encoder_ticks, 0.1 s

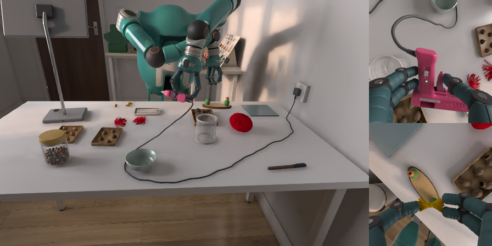R joints 86 -1 -61 96 54 -106 149, 318 189 132, 14 12 -98, 68 -73 1, 32, tips 0 -25 130, 12 24 130, -12 25 130. L joints 128 25 -121 64 -42 49 -74, 601 -47 176, 13 -23 -96, -49 -86 14, 36, tips 0 27 146, 12 -26 147, -12 -26 147. Torso joints 440. Base. Camera 1394 -223 452, -88 21 -43, 21 98 3
3026,2036,1359,3141,2665,847,3742,32,0,-25,130,12,24,130,-12,25,130,3510,2335,673,2773,1568,2609,1204,36,0,27,146,12,-26,147,-12,-26,147,440,0,0,2048

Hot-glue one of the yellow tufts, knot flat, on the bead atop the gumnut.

3041,1938,1347,2955,2678,877,3707,17,0,-20,128,12,22,129,-12,21,129,3509,2336,674,2773,1569,2610,1204,21,0,18,144,12,-21,145,-12,-19,145,441,0,0,2048
